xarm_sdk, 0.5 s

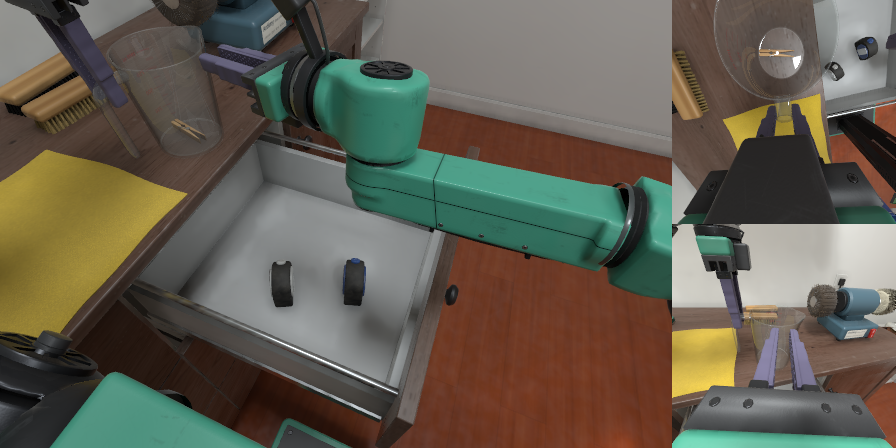R 439 306 383, 31 94 -13, 95 -31 2, 15. L 374 433 350, 8 -1 -100, -16 -99 0, 22. Camera 122 31 582, 57 24 -79, 38 -92 0
right.set_servo_cartesian([439.0, 306.0, 383.2, 171.8, -82.2, 80.3])
right.set_gripper_position(160)
left.set_servo_cartesian([373.7, 433.0, 349.7, 180.0, -4.8, -9.1])
left.set_gripper_position(231)

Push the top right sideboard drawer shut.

right.set_servo_cartesian([432.4, 186.2, 337.7, 174.9, -71.1, 83.2])
right.set_gripper_position(117)
left.set_servo_cartesian([384.7, 469.9, 349.9, 180.0, -4.8, -9.1])
left.set_gripper_position(3)
